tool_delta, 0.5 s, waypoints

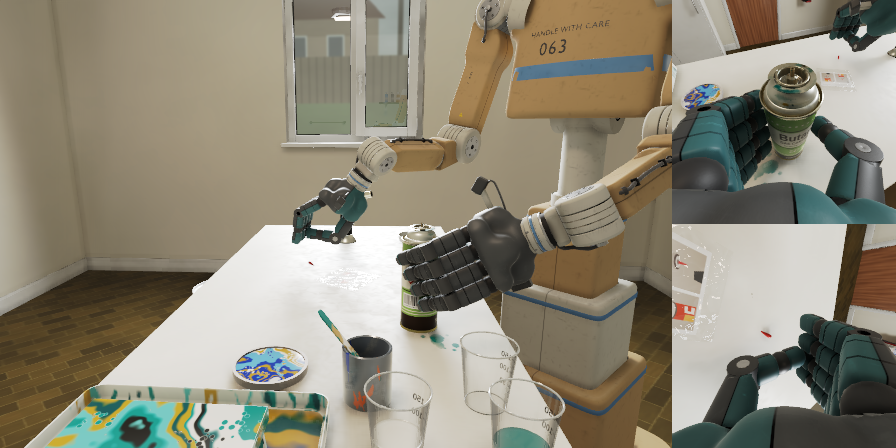R -59 298 1135, -59 80 13, -78 -60 16, 0, tips 0 15 162, 43 32 183, 14 32 183, -14 32 183, -43 32 183. L 156 261 757, -78 47 42, 48 0 88, 59, tips 0 52 180, 43 -32 183, 14 -33 183, -14 -32 183, -43 -32 183. Camera 365, 0 22 98, 100 1 0

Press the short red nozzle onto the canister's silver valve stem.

R501494504501497504501t500500500i500499500m500499500r500499500l500499500 L500501500500500501485t500484498i500508498m500508498r500508498l500508498
